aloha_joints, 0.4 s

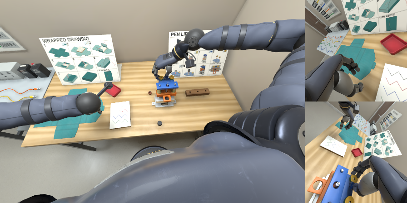R joints 107 67 -120 116 -72 39 152, 459 -208 210, 1 3 -100, 42 91 3, 16, tips 16 30 125, 24 62 126, 6 61 125, -10 43 56, -22 42 51. L joints 82 37 -107 126 43 -100 130, 440 160 132, 0 0 -100, -80 -60 0, 30, tips 15 -24 124, 24 -70 125, 6 -69 125, -10 -40 67, -21 -39 60. Torso joints 750. Base. Head -21 61. Camera 112 -24 644, 46 -18 -87, -36 -93 0
[1.428, 0.653, -1.869, 2.207, 0.747, -1.751, 2.269, 0.32, 0.015, -0.024, 0.124, 0.024, -0.070, 0.125, 0.006, -0.069, 0.125, -0.010, -0.040, 0.067, -0.021, -0.039, 0.060, 1.875, 1.169, -2.093, 2.031, -1.254, 0.678, 2.650, 0.17, 0.016, 0.030, 0.125, 0.024, 0.062, 0.126, 0.006, 0.061, 0.125, -0.010, 0.043, 0.056, -0.022, 0.042, 0.051, 0.750, 0.000, 0.000, 0.000, -0.372, 1.058]

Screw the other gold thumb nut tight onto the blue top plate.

[1.428, 0.653, -1.869, 2.206, 0.747, -1.750, 2.269, 0.32, 0.015, -0.024, 0.124, 0.024, -0.070, 0.125, 0.005, -0.069, 0.125, -0.010, -0.040, 0.067, -0.021, -0.039, 0.060, 1.843, 1.154, -2.057, 1.991, -1.162, 0.724, 2.496, 0.26, 0.017, 0.025, 0.125, 0.024, 0.067, 0.126, 0.006, 0.066, 0.125, -0.010, 0.043, 0.056, -0.021, 0.042, 0.051, 0.750, 0.000, 0.000, 0.000, -0.370, 1.057]
